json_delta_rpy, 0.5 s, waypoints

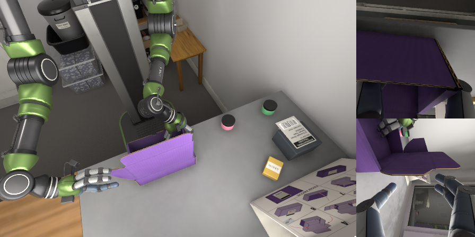R 599 -182 187, 22 97 -13, 2 13 99, 79, tips 0 -49 145, 12 48 147, -12 47 146. L 493 89 22, 33 -2 -94, 3 100 -1, 58, tips 0 38 146, 12 -36 145, -12 -38 147. Base. Camera 847 -5 753, -54 15 -83, 39 92 -8

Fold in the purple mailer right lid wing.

{"right": {"position": {"x": -64.5, "y": 57.3, "z": 3.3}, "rotation": {"roll": 1.3, "pitch": -8.0, "yaw": -4.3}, "thumb": {"thumb_x": 0.0, "thumb_y": 0.6, "thumb_z": 0.0}, "index": {"index_x": 0.0, "index_y": -0.3, "index_z": 0.0}, "middle": {"middle_x": 0.0, "middle_y": 0.3, "middle_z": 0.0}}, "left": {"position": {"x": -1.1, "y": 1.7, "z": -8.4}, "rotation": {"roll": 1.2, "pitch": 0.0, "yaw": 0.2}, "grip": 0.48, "thumb": {"thumb_x": 0.0, "thumb_y": 0.1, "thumb_z": -0.1}, "index": {"index_x": 0.0, "index_y": -5.2, "index_z": 4.1}, "middle": {"middle_x": 0.0, "middle_y": -0.6, "middle_z": 0.0}}, "base": {"forward": 0.3, "left": 0.7, "turn_left": 0.0}}
